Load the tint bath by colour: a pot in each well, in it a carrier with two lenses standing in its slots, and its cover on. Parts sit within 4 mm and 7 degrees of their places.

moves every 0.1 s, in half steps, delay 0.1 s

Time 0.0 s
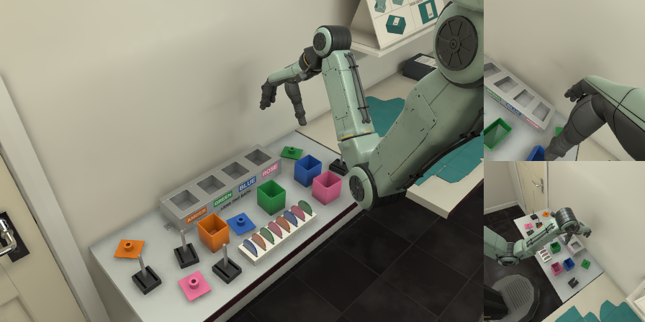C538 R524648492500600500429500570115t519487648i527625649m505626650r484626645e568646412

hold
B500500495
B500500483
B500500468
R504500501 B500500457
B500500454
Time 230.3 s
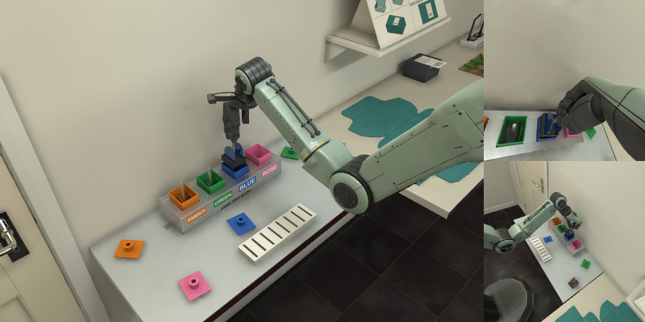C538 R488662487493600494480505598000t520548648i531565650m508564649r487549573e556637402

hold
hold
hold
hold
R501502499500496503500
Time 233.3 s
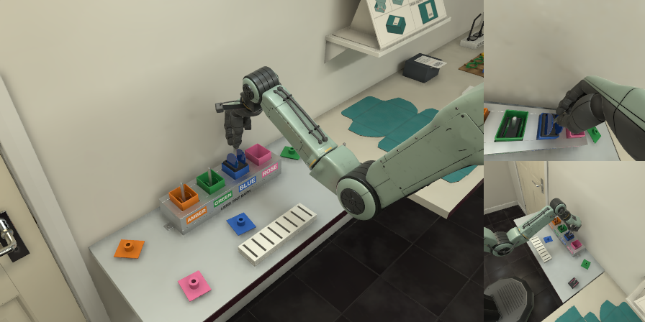C538 R490668486492599493473504596000t520548648i531565650m508563649r487549573e558638401

R493502513485498493500
R494500508489500491500
R497498503493500496500
hold
R501500499
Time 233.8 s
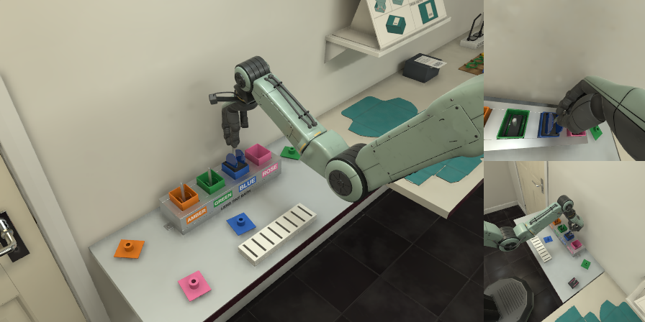C538 R488668488497598482473517595000t520548648i531565650m508563649r487549573e554633407

hold
hold
R500500500
R503500497507500504500
R507500493513500507500
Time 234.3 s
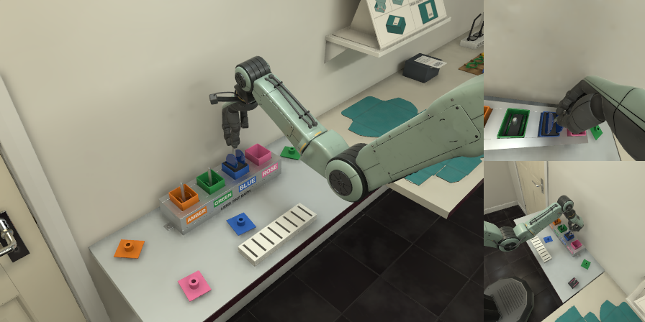C538 R488669488497598483473516595000t520548648i531565650m508563649r487549573e555634406

R509500489512502510500
R507500490514502512500
R506500494
R501500499
R499500501500500500500
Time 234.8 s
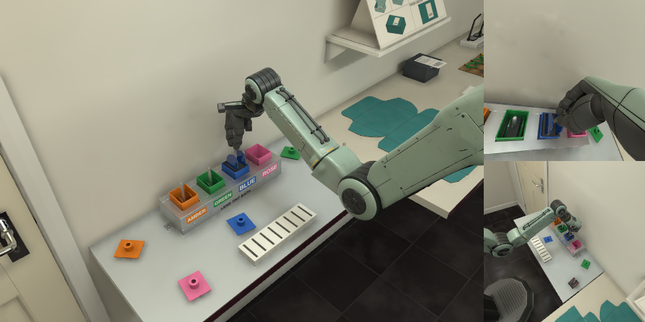C538 R490668486489599493473504596000t520548648i531565650m508563649r487549573e560639400

hold
hold
R497498503493500496500
R494500508486498488500
R491500511486498488500
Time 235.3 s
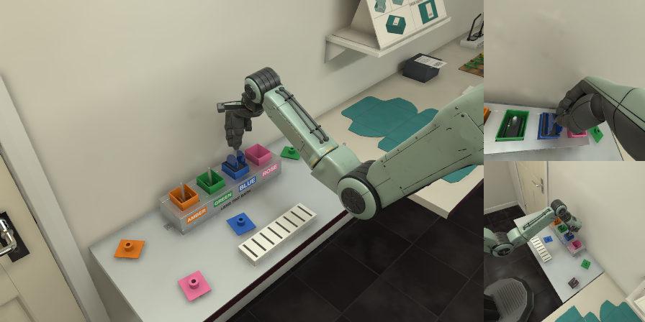C538 R489669487492599490473508596000t520548648i531565650m508563649r487549573e557637403

R493502510489500491500
R497500503493500496500
hold
R501498499
hold
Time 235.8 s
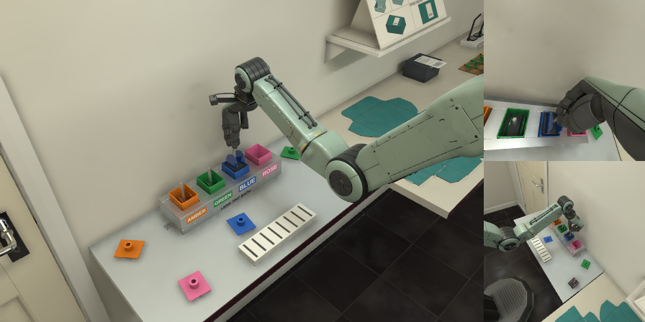C538 R488669488497598482473516595000t520548648i531565650m508563649r487549573e554633407

R503502497506500503500
R506502494511500509500
R509500489514502512500
R509498489514502512500
R504500493508500506500
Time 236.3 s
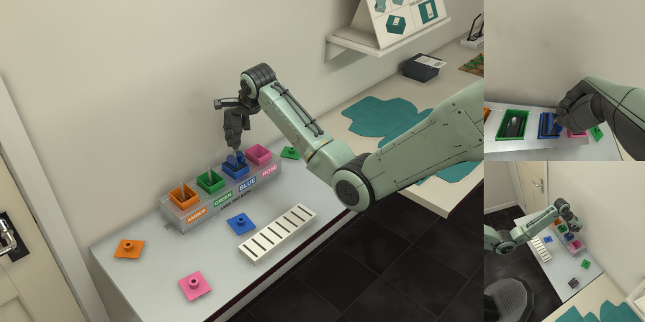C538 R489669487491599491473506596000t520548648i531565650m508563649r487549573e560639400

hold
hold
hold
R499514499
R499528499503500500500
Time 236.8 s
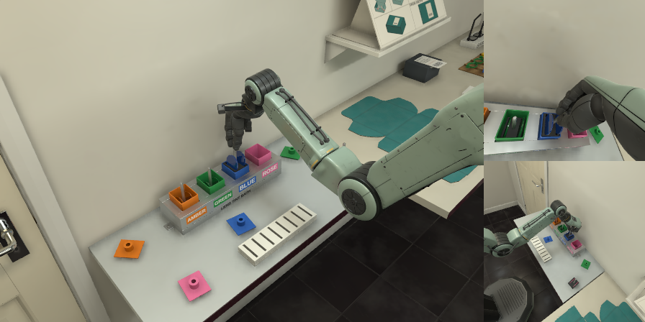C538 R489670487489599493472504596000t520548648i531565650m508563649r487549573e560640399

R497538497503500497500
R496540498503500497500
R496538498
R497534497503500497500
R499520496504500496500
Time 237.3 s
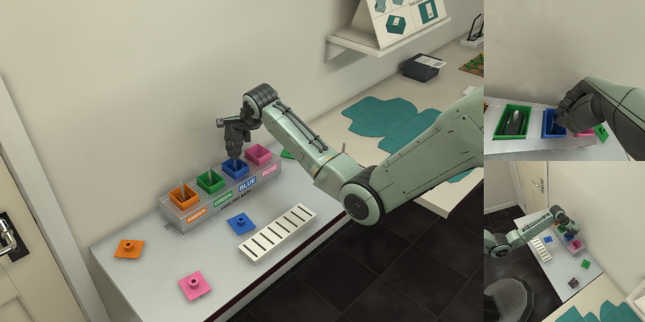C538 R489680486491599495473503596000t520548648i531565650m508563649r487549573e561641397

R499508496506502497500
R497504497504502496500
R496504498504500496500
hold
R499502499501500499500
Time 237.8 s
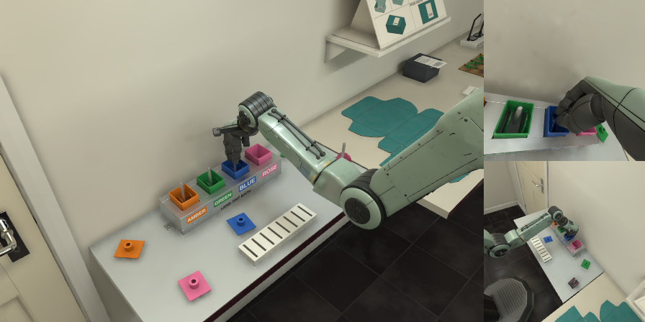C538 R488682486495600499473499596000t520548648i531564650m507562648r487549573e560641395

hold
hold
R500508500
R500514500t500499500i500502500m501503501r500500501
R500516500t500494500i500507500m501508501r500499504
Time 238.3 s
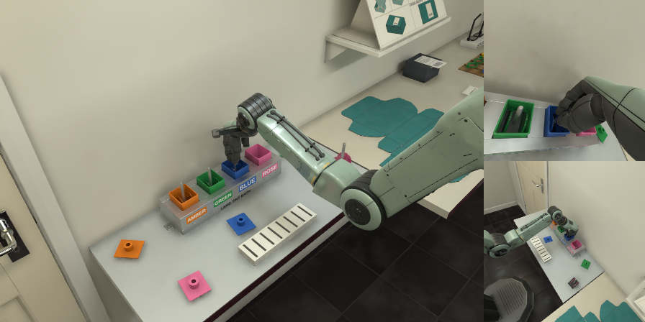C538 R488683486495600500473499596000t520548648i531564650m507562648r487549573e561642395

R499512499t500490500i500510500m501512501r500499506
R499508499i500508500m500510501
hold
hold
R503500500
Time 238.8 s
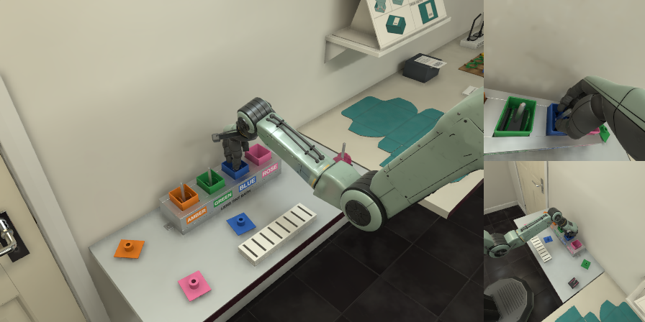C538 R488685485495600500473499596017t520538648i531575650m508575650r487548579e561642395

hold
R500500500
R499496499
R500480500
R500458500
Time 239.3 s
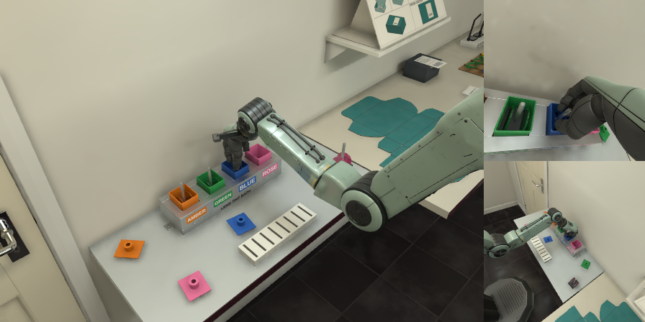C538 R488684485495600500473499596018t520538648i531575650m508575650r487548580e561642395

R500426500
R506404500
R531402506499504499500
R559420513499508499500
R587458519499514499500
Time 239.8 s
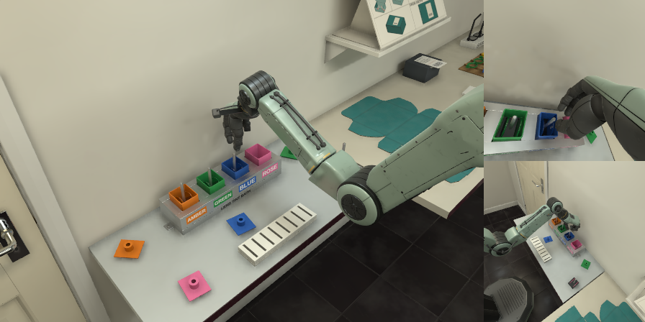C538 R493663486495600500475499597018t520538648i531575650m508575650r487548580e560640398

R607496522500518497500
R614516524500520497500
R614522524499520496500
R611524524499518496500
R611524524500518497500
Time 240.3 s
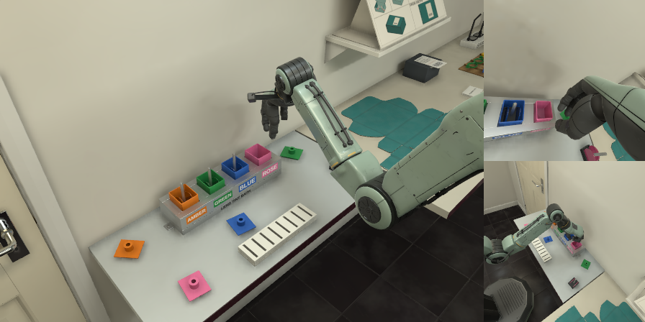C538 R522663492497600500492499600018t520538648i531575650m508575650r487548580e572644396

R611522524500520497500
R613522522500520497500
R611522524500518497500
R610524522500518497500
R606524524500520497500
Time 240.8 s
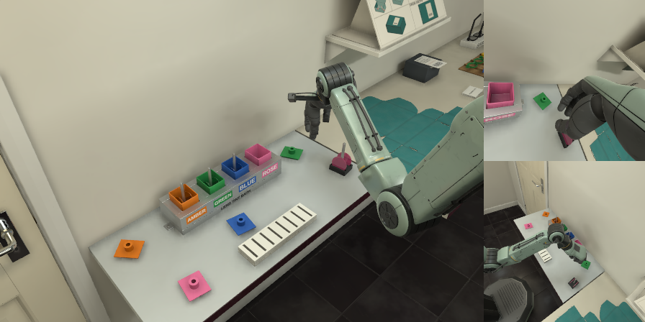C538 R553669499498600501510500600018t520538648i531575650m508575650r487548580e582647393

R597526521499520496500
R573528516500514497500
R545526510
R520516503
hold
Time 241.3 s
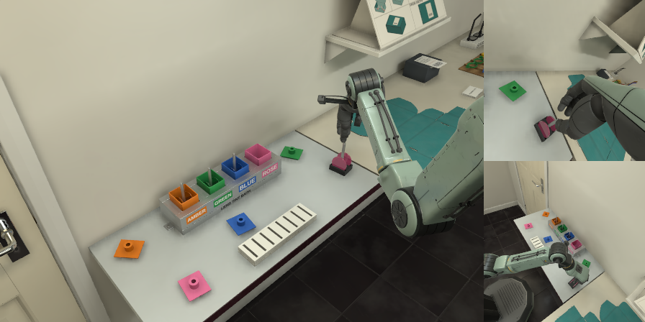C538 R573676503499600500521500598018t520538648i531575650m508575650r487548580e586648393

hold
hold
hold
hold
hold
R500512500
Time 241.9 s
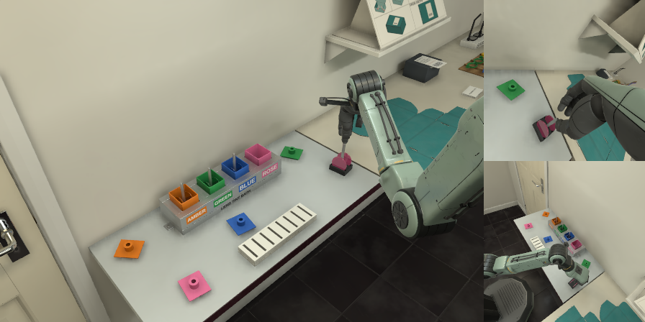C538 R573676503499600501521500598018t520538648i531575650m508575650r487548580e586648392

R500526500
R501536501499500499500
R501540501500498497500
R500536500
R500530500
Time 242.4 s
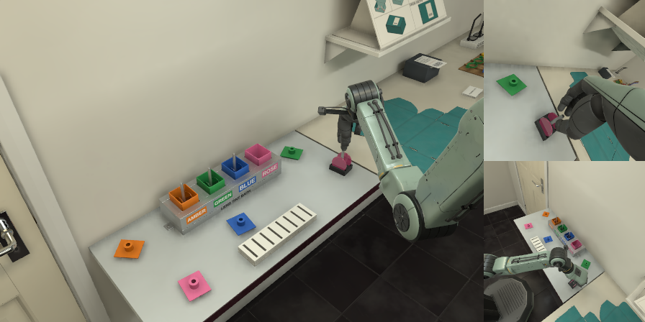C538 R574685503501600500520500598018t520538648i531575650m508575650r487548580e587648390

R500518500
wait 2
Rt500501500m500498500
Rt500504500i500496500m500495500
Rm500495500
Rt500504500i500496500m500495500
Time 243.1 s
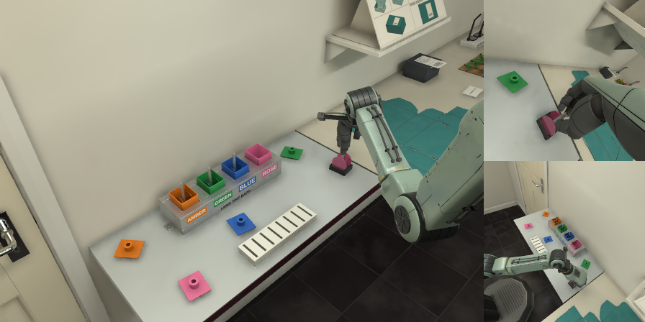C538 R574688503501600500520499598013t520540648i531573650m508572650r487548580e587648390

Rt500503500i500496500m500495500
Rt500503500i500496500m500495500
Rt499503500i500496500m500495500
Rt499503500i500496500m500495500
Rt500499500i500496500m500499499
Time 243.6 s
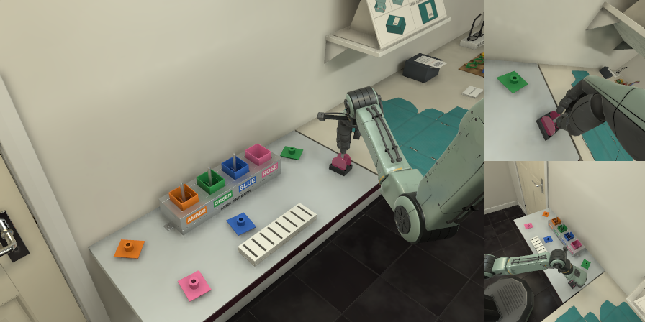C538 R574688503501600500520499598002t520545649i531567650m508565650r487548580e587648390

Rt500501500i499500500m500499499
Rt500504499i499500500m500497499r500500498
Rr500500497
Rr500500496
Rt500504499i500498499r500500497
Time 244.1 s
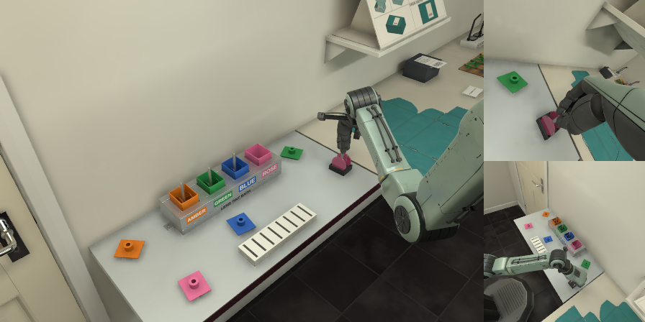C538 R574688503501600500520499598000t520545649i530565650m508563650r487548577e587648390

Rr500501497
Rm500497499
R501500501499500501500
R504498504496500504500
R507496507493500510500
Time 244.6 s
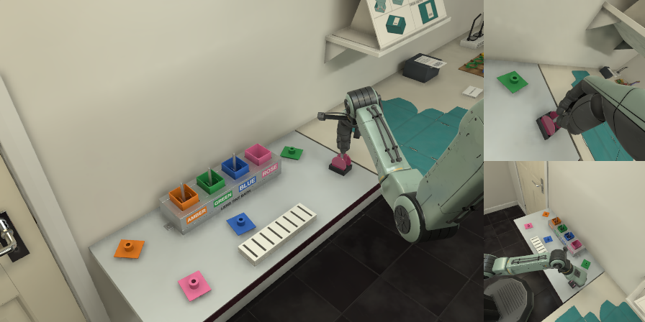C538 R574688504500600500520500598000t520546649i531565649m509562650r487549574e587648391

R510496510488500511500
R510496510487500510500
R507494507491500508500
R503492503496500504500
R500486500
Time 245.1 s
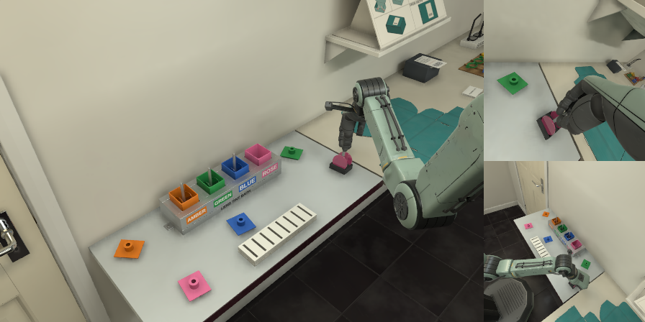C538 R575687506491599491520511597000t520546649i531565650m509562650r487549574e588646397

R499484499
R496486498
R489490500
R477488499500502500500
R466482499
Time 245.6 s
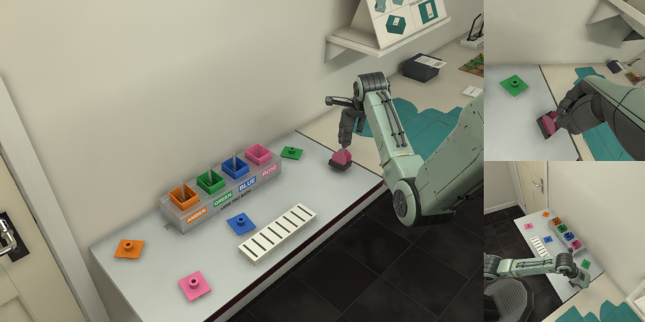C538 R574683505491599490520511597000t520546649i531565650m509562650r487549574e587646398

R448474497500502500500
R434466497500504500500
R421460498501504499500
R412460498501504499500
R407460495500506497500
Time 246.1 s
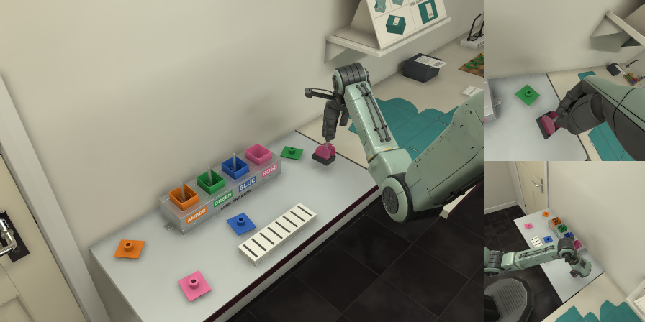C538 R556675505492599492523510597000t520546649i531565650m509562650r487549574e579643402

R404462495
R402462496500504500500
R402466496500504500500
R402472496501504499500
R405478496501504499500
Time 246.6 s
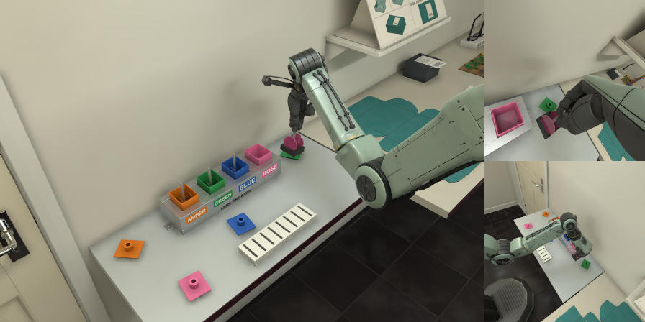C538 R530665504493599492528509596000t520546649i531565650m509562650r487549574e565637408

R412486495500504500500
R425492497501504501500
R441496499
R456500498500502500500
R475502499
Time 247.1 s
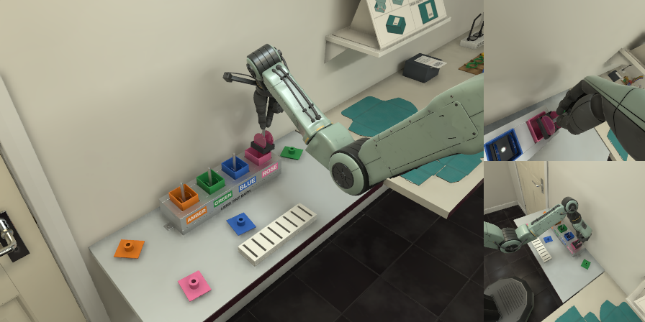C538 R509662503493600494531508595000t520546649i531565650m509562650r487549574e554631411

R486502500
R494502500
hold
hold
hold
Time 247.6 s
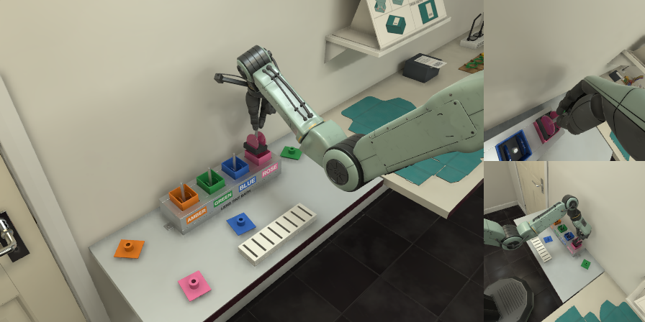C538 R506663503493600493532508594000t520546649i531565650m509562650r487549574e553630411

hold
R503500497503500497500
R506500497506500497500
R506504494508500500500
R506508492508500503500
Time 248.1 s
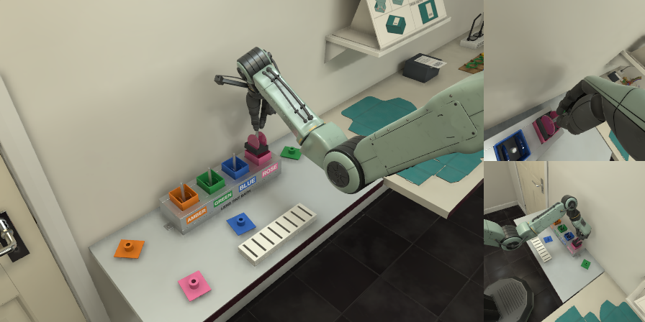C538 R507663503494600496532505595000t520546649i531565650m509562650r487549574e554632409

R504510493507500504500
R503506497
R506504500
R508500500
R510500499
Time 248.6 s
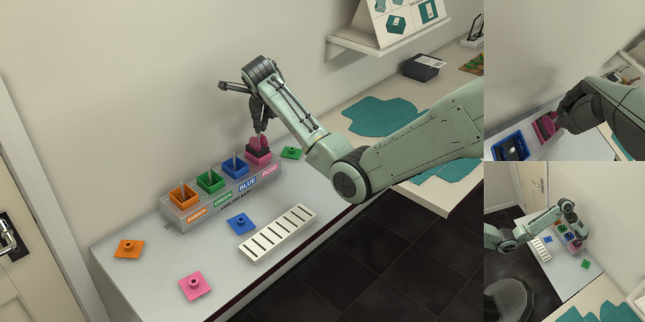C538 R508665502492600500532502595000t520546649i531565650m509562650r487549574e557635406

R510500499
hold
R500502500
R494504503497500494500
R491506505495500491500
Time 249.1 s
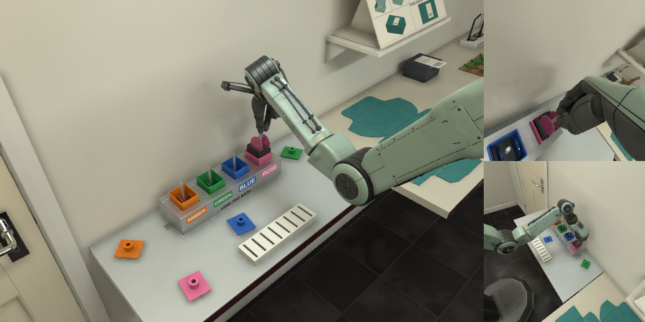C538 R509666502493600500532502595000t520546649i531565650m509562650r487549574e557635407

R487506507493500490500
R487508504493498487500
R490504501
R496504498499500499500
hold
